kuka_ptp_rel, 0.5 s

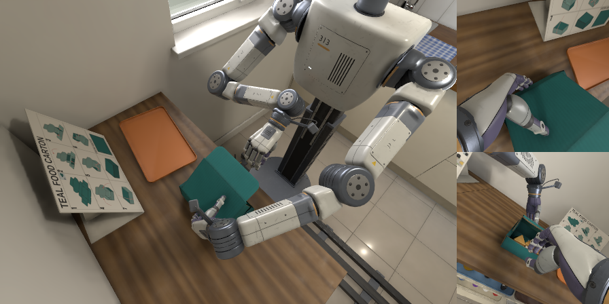R joints 40 18 -76 130 -7 -104 77, 417 24 1053, 26 11 -96, 97 2 26, 16, tips 15 31 124, 21 63 125, 4 62 125, -12 63 121, -28 65 109. L joints 66 7 -60 35 87 -79 25, 632 16 1001, -67 -46 -59, -73 24 64, 96, tips 15 12 123, 21 -106 124, 5 -106 125, -13 -107 122, -28 -105 102. Torso joints 842. Base. Camera 779 218 1724, -39 -37 -84, -74 68 4

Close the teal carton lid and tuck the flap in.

R: PTP_REL {A1 2.17, A2 -3.86, A3 0.01, A4 -6.08, A5 1.63, A6 -4.90, A7 -1.24}
R: GRIP(16.5)
L: PTP_REL {A1 -1.45, A2 0.68, A3 -0.16, A4 2.00, A5 -0.45, A6 0.91, A7 0.77}
